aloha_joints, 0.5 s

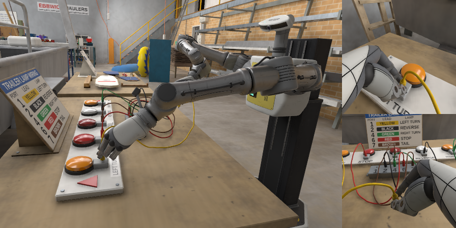R joints 98 57 -85 126 -130 65 -44, 558 -22 117, 19 56 -80, 95 -32 0, 2, tips 16 37 135, 17 62 135, 7 48 68, -11 46 60. L joints 85 53 -96 46 -97 32 -93, 910 356 61, 46 -39 -80, -65 -76 0, 0, tips 17 -39 134, 17 -62 136, 7 -48 67, -11 -47 60. Torso joints 526. Base. Camera 909 984 370, -29 -91 -29, -96 28 5
[1.484, 0.920, -1.667, 0.805, -1.700, 0.559, -1.618, 0.00, 0.017, -0.039, 0.134, 0.017, -0.062, 0.136, 0.007, -0.048, 0.067, -0.011, -0.047, 0.060, 1.711, 0.990, -1.478, 2.200, -2.268, 1.132, -0.764, 0.02, 0.016, 0.037, 0.135, 0.017, 0.062, 0.135, 0.007, 0.048, 0.068, -0.011, 0.046, 0.060, 0.526, 0.000, 0.000, 0.000]

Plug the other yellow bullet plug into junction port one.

[1.472, 0.909, -1.667, 0.792, -1.696, 0.558, -1.626, 0.00, 0.020, -0.068, 0.122, 0.022, -0.033, 0.123, 0.007, -0.048, 0.068, -0.011, -0.046, 0.061, 1.711, 0.989, -1.478, 2.197, -2.265, 1.131, -0.766, 0.00, 0.016, 0.046, 0.132, 0.018, 0.055, 0.133, 0.007, 0.048, 0.068, -0.011, 0.046, 0.060, 0.525, 0.000, 0.000, 0.000]
